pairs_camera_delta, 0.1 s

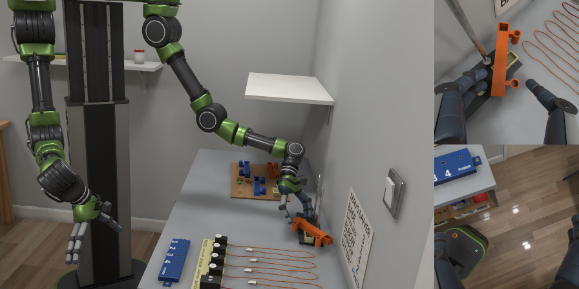R -329 288 1101, 24 97 10, -36 19 -91, 126, tips 0 -103 127, 12 101 129, -12 101 129. L 288 255 1400, 27 95 -18, -84 14 -53, 65, tips 0 42 146, 12 -40 147, -12 -41 147. Base. Camera 1556, 5 -94 -33

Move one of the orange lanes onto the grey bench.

R: position x=+0 y=+0 z=+0 rotation rx=+0.0 ry=+0.0 rz=-0.1 thumb thumb_x=+0 thumb_y=+0 thumb_z=+0 index index_x=+0 index_y=+1 index_z=-1 middle middle_x=+0 middle_y=+1 middle_z=-1 | L: position x=-2 y=+18 z=+7 rotation rx=+0.1 ry=-0.5 rz=-0.1 grip=+1 thumb thumb_x=+0 thumb_y=+0 thumb_z=+0 index index_x=+0 index_y=+0 index_z=+0 middle middle_x=+0 middle_y=+0 middle_z=+0 | base forward=+0 left=+0 turn_left=+0.0
